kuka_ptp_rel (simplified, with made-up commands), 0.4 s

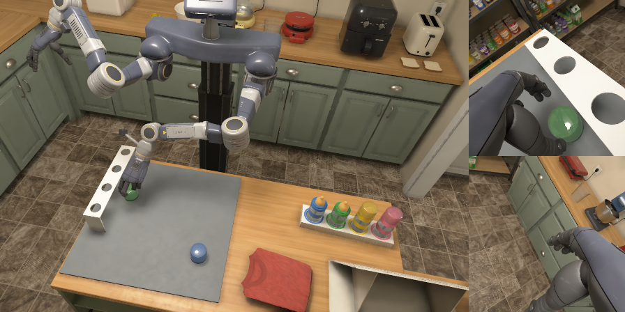R joints 17 112 50 96 -83 -109 -58, 257 -546 406, 0 0 -100, 58 -82 0, 96, tips 15 -12 123, 21 106 124, 4 106 125, -13 107 122, -28 104 102. L joints -12 86 -98 71 52 -63 90, 494 -207 87, -3 -20 -98, -98 17 0, 68, tips 15 -5 124, 24 -88 126, 7 -89 125, -10 -40 66, -22 -39 59. Torso joints 613. Base. Camera 1207 254 1113, -68 -7 -73, -17 98 7

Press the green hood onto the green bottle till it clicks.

R: PTP_REL {A1 -0.06, A2 0.00, A3 -0.07, A4 0.04, A5 -0.03, A6 -0.03, A7 0.01}
L: PTP_REL {A1 -1.06, A2 -3.88, A3 -1.38, A4 -1.77, A5 -3.80, A6 2.10, A7 1.82}
L: GRIP(66.1)
L: SET_thumb({thumb_x 0.3, thumb_y -2.7, thumb_z 0.0})
L: SET_index({index_x 0.0, index_y 1.6, index_z 0.0})
L: SET_middle({middle_x 0.0, middle_y 2.1, middle_z 0.0})
